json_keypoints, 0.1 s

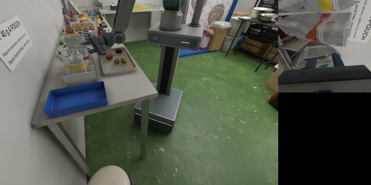R 522 -383 942, 48 -81 -33, 31 -20 93, 41. Base. Camera 1029 191 1236, -69 -30 -66, -40 92 0
{"arm": {"points": [464.3, -285.1, 981.7, 512.3, -376.9, 913.9, 530.9, -388.8, 970.3]}, "base": [0.0, 0.0, 0.000]}

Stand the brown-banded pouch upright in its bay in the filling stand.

{"arm": {"points": [461.4, -283.2, 973.6, 509.2, -374.8, 905.3, 528.2, -387.0, 962.7]}, "base": [0.2, 0.0, 0.000]}
